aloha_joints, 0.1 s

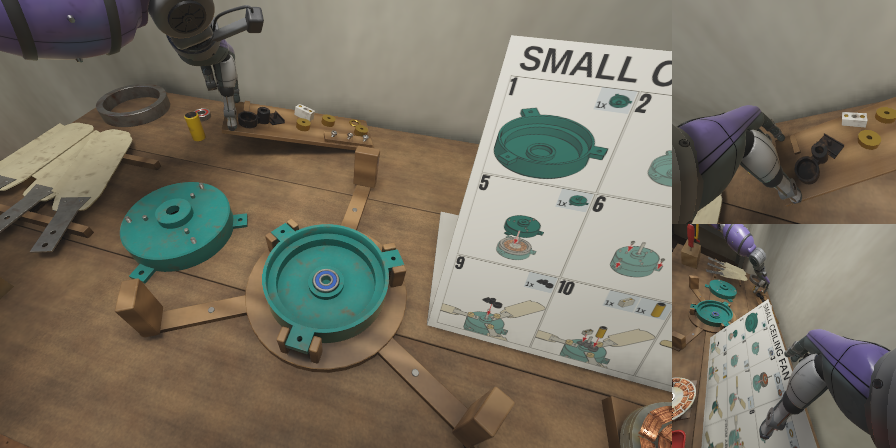R joints 148 70 -69 88 116 -99 -22, 462 -330 320, 0 0 -100, 61 79 0, 96, tips 15 -12 123, 21 106 124, 4 106 125, -13 107 122. L joints 147 54 -119 88 68 -61 71, 647 347 77, 1 -2 -100, -88 -48 0, 53, tips 10 0 126, 17 -90 127, 7 -45 63, -10 -43 55. Torso joints 288. Base. Head 17 49. Camera 196 23 367, 63 19 -75, 29 -96 0
[2.565, 0.942, -2.083, 1.536, 1.194, -1.072, 1.232, 0.55, 0.010, 0.000, 0.126, 0.017, -0.090, 0.127, 0.007, -0.045, 0.063, -0.010, -0.043, 0.055, 2.592, 1.224, -1.213, 1.536, 2.030, -1.723, -0.378, 1.00, 0.015, -0.012, 0.123, 0.021, 0.106, 0.124, 0.004, 0.106, 0.125, -0.013, 0.107, 0.122, 0.288, 0.000, 0.000, 0.000, 0.298, 0.851]

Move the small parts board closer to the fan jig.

[2.578, 0.913, -2.085, 1.570, 1.165, -1.170, 1.368, 0.39, 0.015, -0.011, 0.127, 0.016, -0.078, 0.127, 0.007, -0.045, 0.063, -0.010, -0.043, 0.056, 2.592, 1.224, -1.213, 1.536, 2.030, -1.723, -0.378, 1.00, 0.015, -0.012, 0.123, 0.021, 0.106, 0.124, 0.004, 0.106, 0.125, -0.013, 0.107, 0.122, 0.288, 0.000, 0.000, 0.000, 0.298, 0.851]
